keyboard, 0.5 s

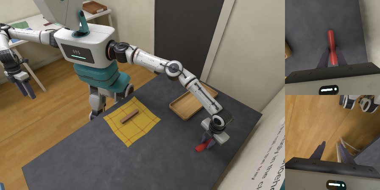R -733 666 632, -6 99 -14, 93 0 -38, 60. L 316 823 368, 0 100 0, 51 0 -86, 29. Base. Camera 836, -3 74 67, 100 5 0

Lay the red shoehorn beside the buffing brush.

L> a57 r72 w7 e4 x10
